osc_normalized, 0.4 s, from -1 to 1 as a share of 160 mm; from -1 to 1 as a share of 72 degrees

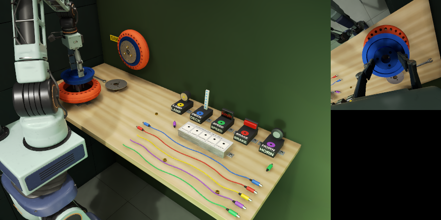R 397 353 1045, 0 0 -100, 23 97 0, 78. Base. Camera -281 -752 1621, 65 53 -55, 64 -77 1

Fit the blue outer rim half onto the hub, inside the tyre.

[-0.037, 0.036, -0.051, 0.001, 0.001, -0.002, 0.01, 0.000, 0.000, 0.000]
